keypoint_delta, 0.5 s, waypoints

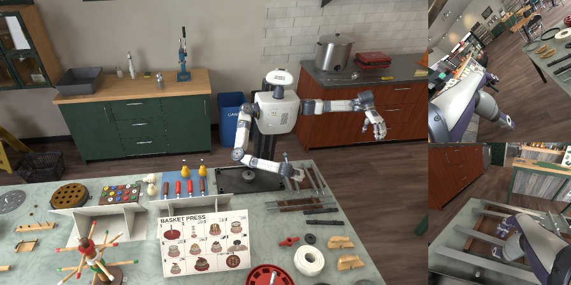R 493 1236 1197, 1 87 50, 100 0 -2, 27, tips 16 27 123, 23 69 125, 6 70 124, -10 40 65, -21 39 59. L 887 923 1215, 5 97 -26, -17 26 95, 96, tips 15 12 123, 21 -106 124, 4 -106 125, -13 -107 122, -28 -104 102. Base. Camera 1274, -2 62 78, 100 3 0

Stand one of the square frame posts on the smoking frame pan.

R500512507496501500505501500t499497502i500500500m500500501r500500500l500500500 L500500500
